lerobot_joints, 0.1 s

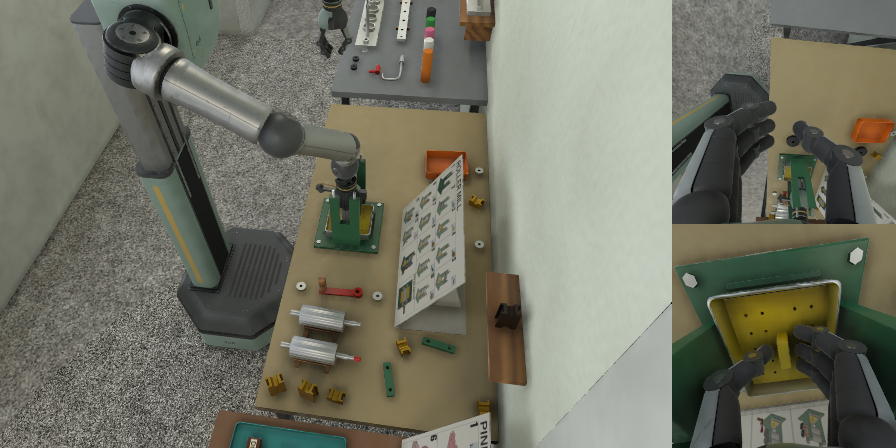R joints 70 15 -123 72 -46 -8 62, 497 -107 48, 3 4 -100, 6 100 4, 24, tips 0 -22 145, 23 20 146, 0 20 147, -23 21 146. L joints 108 73 -121 124 -76 -3 -41, 391 367 323, 0 -1 -100, 100 0 0, 20, tips 0 20 145, 23 -18 147, 0 -18 147, -23 -18 147. Torso joints 924. Base. Camera 661 -1095 1277, -13 61 -78, 99 15 -5
{"right_j1.pos": 69.8, "right_j2.pos": 15.5, "right_j3.pos": -122.6, "right_j4.pos": 72.2, "right_j5.pos": -45.7, "right_j6.pos": -8.3, "right_j7.pos": 62.4, "right_grip.pos": 19, "right_thumb_x.pos": 0.0, "right_thumb_y.pos": -21.6, "right_thumb_z.pos": 144.9, "right_index_x.pos": 23.0, "right_index_y.pos": 20.1, "right_index_z.pos": 146.4, "right_middle_x.pos": 0.0, "right_middle_y.pos": 20.0, "right_middle_z.pos": 146.6, "right_ring_x.pos": -23.0, "right_ring_y.pos": 20.7, "right_ring_z.pos": 146.2, "left_j1.pos": 108.0, "left_j2.pos": 73.3, "left_j3.pos": -120.7, "left_j4.pos": 124.4, "left_j5.pos": -75.6, "left_j6.pos": -3.0, "left_j7.pos": -40.6, "left_grip.pos": 16, "left_thumb_x.pos": 0.0, "left_thumb_y.pos": 19.5, "left_thumb_z.pos": 144.7, "left_index_x.pos": 23.0, "left_index_y.pos": -17.7, "left_index_z.pos": 146.5, "left_middle_x.pos": 0.0, "left_middle_y.pos": -17.9, "left_middle_z.pos": 146.8, "left_ring_x.pos": -23.0, "left_ring_y.pos": -18.0, "left_ring_z.pos": 146.6, "t1.pos": 924.0, "forward.pos": 0.0, "left.pos": 0.0, "turn_left.pos": 0.0}

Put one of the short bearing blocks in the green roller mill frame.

{"right_j1.pos": 69.8, "right_j2.pos": 15.5, "right_j3.pos": -122.6, "right_j4.pos": 72.2, "right_j5.pos": -45.7, "right_j6.pos": -8.3, "right_j7.pos": 62.4, "right_grip.pos": 22, "right_thumb_x.pos": 0.0, "right_thumb_y.pos": -23.0, "right_thumb_z.pos": 145.3, "right_index_x.pos": 23.0, "right_index_y.pos": 22.3, "right_index_z.pos": 146.9, "right_middle_x.pos": 0.0, "right_middle_y.pos": 22.1, "right_middle_z.pos": 146.3, "right_ring_x.pos": -23.0, "right_ring_y.pos": 21.7, "right_ring_z.pos": 146.5, "left_j1.pos": 108.0, "left_j2.pos": 73.3, "left_j3.pos": -120.7, "left_j4.pos": 124.5, "left_j5.pos": -75.6, "left_j6.pos": -3.0, "left_j7.pos": -40.6, "left_grip.pos": 16, "left_thumb_x.pos": 0.0, "left_thumb_y.pos": 19.6, "left_thumb_z.pos": 144.6, "left_index_x.pos": 23.0, "left_index_y.pos": -17.8, "left_index_z.pos": 146.5, "left_middle_x.pos": 0.0, "left_middle_y.pos": -18.0, "left_middle_z.pos": 146.7, "left_ring_x.pos": -23.0, "left_ring_y.pos": -17.4, "left_ring_z.pos": 146.7, "t1.pos": 924.0, "forward.pos": 0.0, "left.pos": -0.1, "turn_left.pos": 0.0}
